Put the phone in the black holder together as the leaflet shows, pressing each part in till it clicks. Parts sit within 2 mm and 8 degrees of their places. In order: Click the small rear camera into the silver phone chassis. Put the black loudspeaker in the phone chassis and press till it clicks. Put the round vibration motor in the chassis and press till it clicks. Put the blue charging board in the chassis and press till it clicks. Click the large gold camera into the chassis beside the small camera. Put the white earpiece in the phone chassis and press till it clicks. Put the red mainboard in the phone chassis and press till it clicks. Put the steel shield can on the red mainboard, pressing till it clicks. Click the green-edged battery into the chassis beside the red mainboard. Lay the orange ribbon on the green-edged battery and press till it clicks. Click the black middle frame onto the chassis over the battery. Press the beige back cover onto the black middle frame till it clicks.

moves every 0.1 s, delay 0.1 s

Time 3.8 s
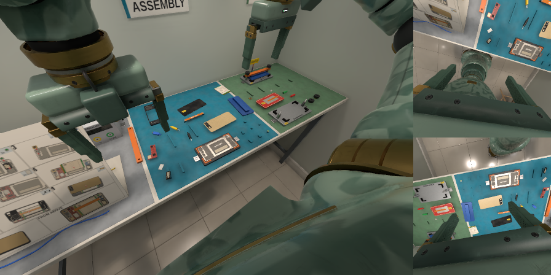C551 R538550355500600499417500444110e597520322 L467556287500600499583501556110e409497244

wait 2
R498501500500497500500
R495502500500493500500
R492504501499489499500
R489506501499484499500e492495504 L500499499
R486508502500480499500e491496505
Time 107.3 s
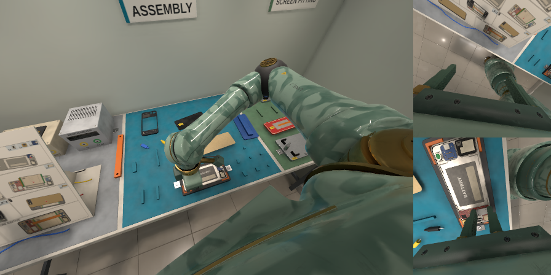C551 R488626294500600499533499406023e542552339 L390564238500600500583500556110e378528170

hold
hold
R501499500
R501496500
R500493500e501499500
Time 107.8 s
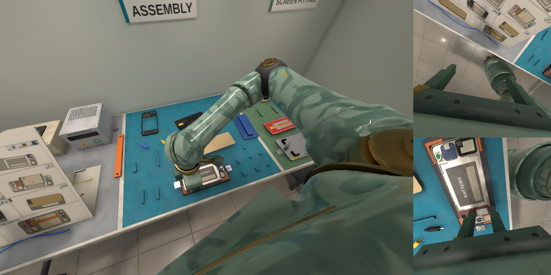C551 R488626294500600499533499406031e542552339 L390564238500600500583500556110e378528170

hold
hold
hold
R501499499500500500469
hold
R500500500
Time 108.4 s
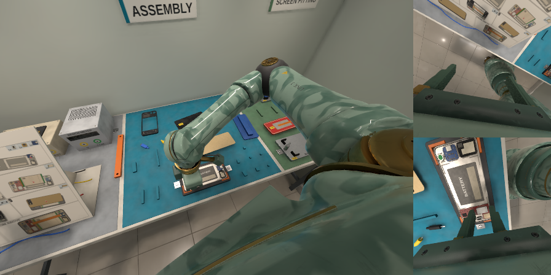C551 R488624294500600499533499406016e543552339 L390564238500600500583500556110e378528170

R500500500
R500501500
R501502499
R501504499
R501505499
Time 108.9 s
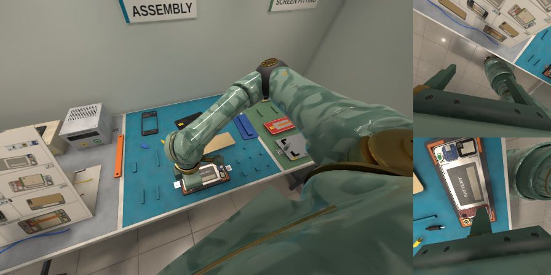C551 R488625294500600499533499406000e543552339 L390564238500600500583500556110e378528170

R500506500
R500508500
R500508500
hold
hold
R500495502500501500500
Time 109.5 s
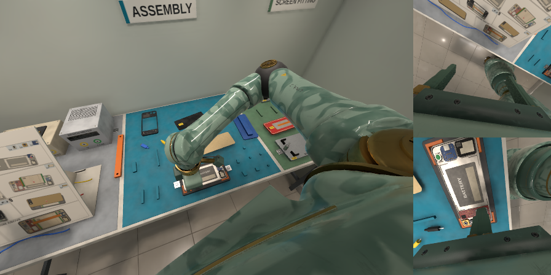C551 R488626294500600499533499406000e542553339 L390564238500600500583500556110e378528170

R498481507500503500519
R493471524500510500500
R489471541500518500523
R486477553500522500500
R485484556500524500517
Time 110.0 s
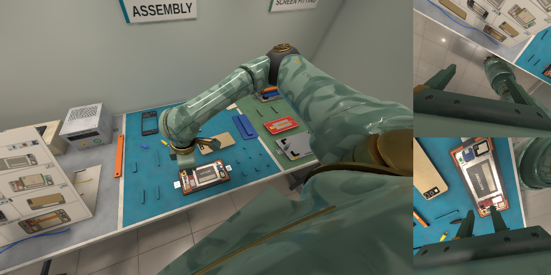C551 R484615307500600499515499401035e546545340 L390564238500600500583500556110e378528170

R485489557500524500500
R485492558500524500517
R485495558501524500500
R484497558501525500510
R484499558501525500500
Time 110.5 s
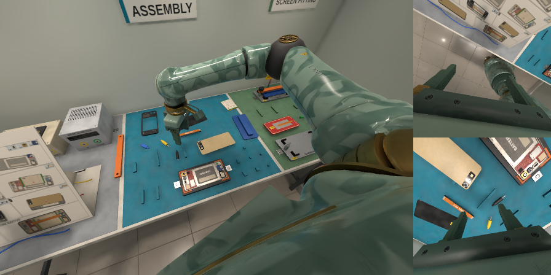C551 R476610338500600498470499405079e547540340 L390564238500600500583500556110e378528170

R484501557501524500500
R485504555501523500500
R486507551501521500500
R490510538501516500500
R493511524501511500500
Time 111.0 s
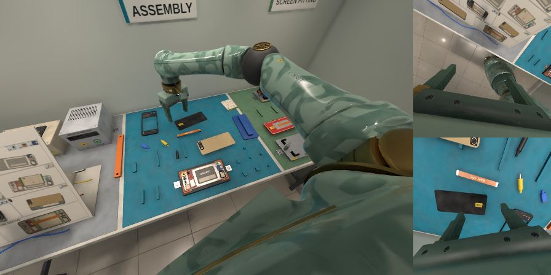C551 R467612367500600498433499426079e533543338 L390564238500600500583500556110e378528170

R497508511
R499503503
hold
R500500499501500500500
hold
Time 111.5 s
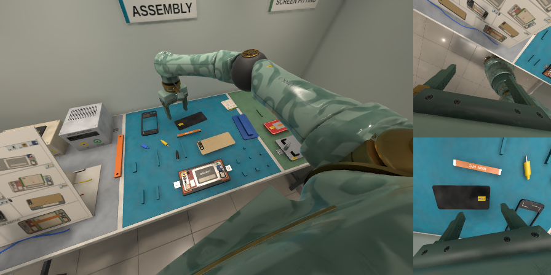C551 R466615372500600499428499431079e527546336 L390564238500600500583500556110e378528170

hold
hold
B503495494
R500500500 B507485483
B512474471
B516466462
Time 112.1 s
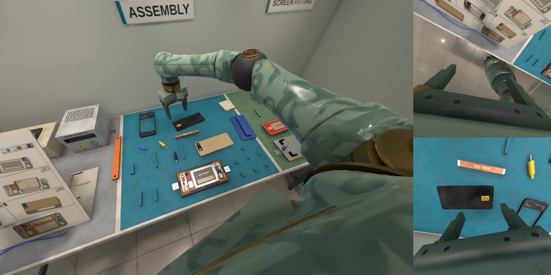C551 R466614372501600500428500431079e528546337 L390564239500600500583499556110e379528171

B518461456
B519458453
B519459453
B518463457
B515469464
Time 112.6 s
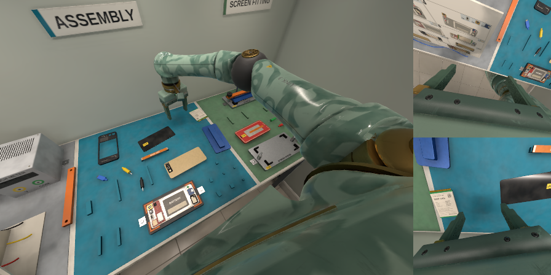C551 R466615372500600499428500431079e527546336 L390564238500600500583500556110e378528169

B511477474
B506487486
hold
hold
hold
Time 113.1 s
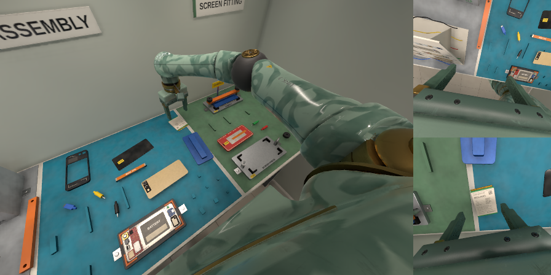C551 R466615372500600499428499431079e527546336 L390564238500600500583500556110e378528169

hold
hold
R499512499
R498524498
R498528499500500501500
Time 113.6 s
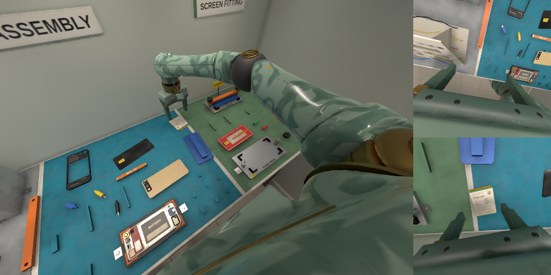C551 R465617372500600499428500431079e526547336 L390564238500600500583500556110e378528170

R499523500
R500513500
hold
R500500499
hold
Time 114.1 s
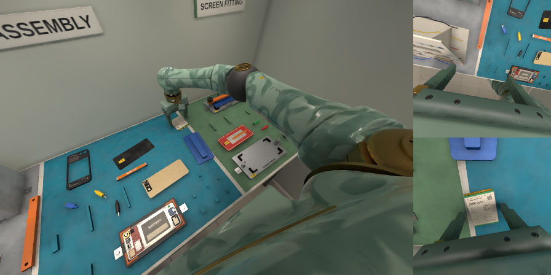C551 R465627372499600499428499431079e524553334 L390564238500600500583500556110e378528170

hold
R500501500
R499503500
R498504500500501500500
R499504500
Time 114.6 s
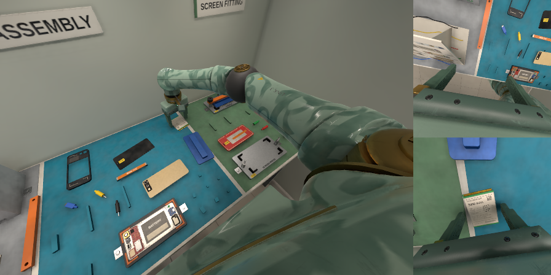C551 R465628372499600499428499431079e524554334 L390564238500600500583500556110e378528170

R500504500
R500505500
R500505500
R500505500
R500499500
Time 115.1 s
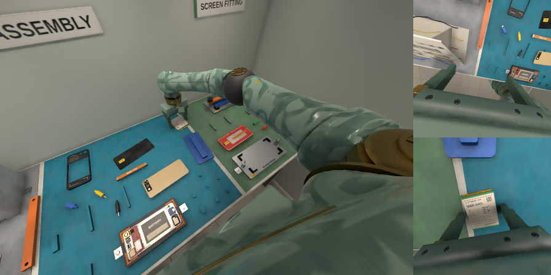C551 R464630372500600499427499431079e522555333 L390564238500600500583500556110e378528170

hold
hold
R501500499
hold
hold
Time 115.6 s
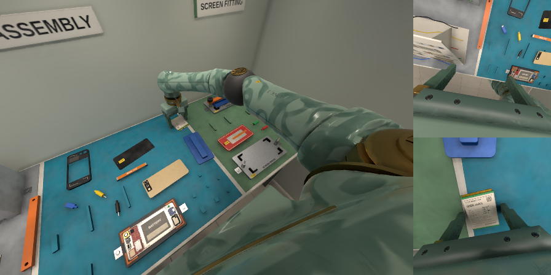C551 R464630372499600499427499431079e522555333 L390564238500600500583500556110e378528170

R500498500
R500497500
hold
R501499499500500500468
hold
R500499500
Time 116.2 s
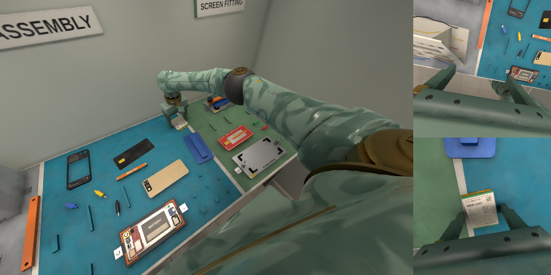C551 R464630372499600499427499431079e523555333 L390564238500600500583500556110e378528170

hold
hold
hold
R501487496500495500500
R500474490500489500500
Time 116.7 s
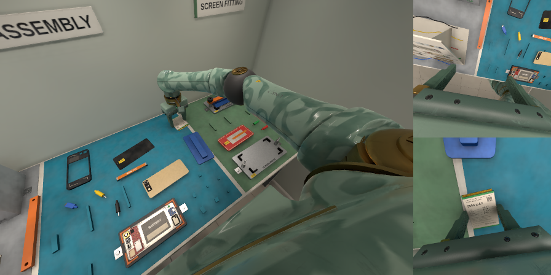C551 R464629372500600499428499431062e523555333 L390564238500600500583500556110e378528170

R500471480500477500500
R500475470500465500500
R500481465500460500500
R499486465500459500500
R499489464500458500500e509495503
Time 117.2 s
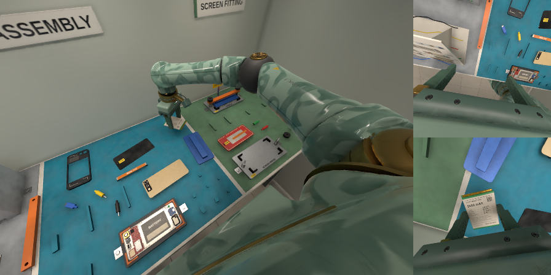C551 R464616358499600500475500403062e532548338 L390564238500600500583500556110e378528170

R499491464499457499500
R500493464499457499500
R499494464500458500500
R500495464500458500500
R500496464500458500500
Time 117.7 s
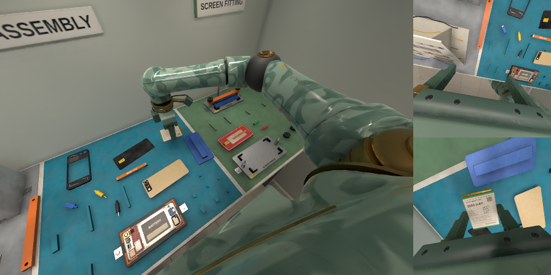C551 R464612339499600500551500414062e536548339 L390564238500600500583500556110e378528170

R499497464500458500500
R499497464500459500500
R499497464500459499500
R499498464500459499500
R499499465499459500500
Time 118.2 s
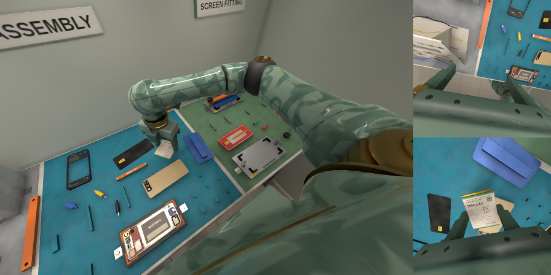C551 R464611320500600500597500476062e534550338 L390564238500600500583500556110e378528170

R500500465499458500500
R500500464500458500500
R499500464500458500500
R499501464500458500500
R499502464500459500500
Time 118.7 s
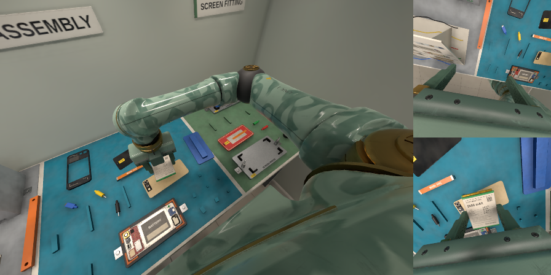C551 R464611300500600499585500553062e528555336 L390564238500600500583500556110e378528170

R499503465500459500500
R500504465500459500500
R500505465500459500500e482517487
R500506464500459500500e481519485
R499507464500459500500e481519484
